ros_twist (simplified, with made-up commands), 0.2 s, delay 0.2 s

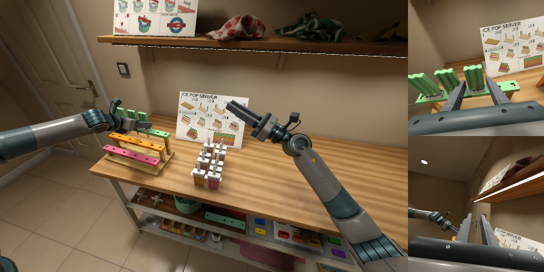R 682 55 1230, 33 90 30, 94 -32 -9, 26. L 718 488 1059, 84 -9 -54, -11 -99 0, 60. Base. Head 14 37. Camera 140 24 1491, 77 20 -60, 25 -97 0

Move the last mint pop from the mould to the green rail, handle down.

right_twist: {linear: {x: -0.002, y: 0.000, z: 0.001}, angular: {x: 0.00, y: 0.00, z: 0.00}}
right_gripper: {position: 0.026}
left_twist: {linear: {x: -0.038, y: 0.005, z: 0.158}, angular: {x: 0.00, y: 0.00, z: 0.00}}
left_gripper: {position: 0.060}
cmd_vel: {linear: {x: 0.000, y: 0.000}, angular: {z: 0.00}}
head: {pan: 0.00, tilt: 0.00}
